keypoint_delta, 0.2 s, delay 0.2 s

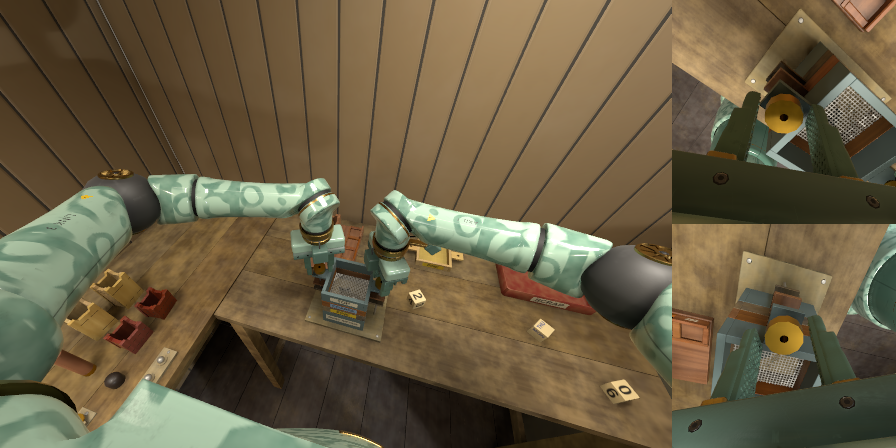R 105 508 318, 0 100 0, 21 0 -98, 40. L -40 510 359, -1 100 0, 98 1 18, 40. Base. Camera 1534, 0 71 71, 100 0 0

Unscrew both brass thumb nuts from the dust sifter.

R500501500541499475460499525 L500500499474501462527501541 B500500500
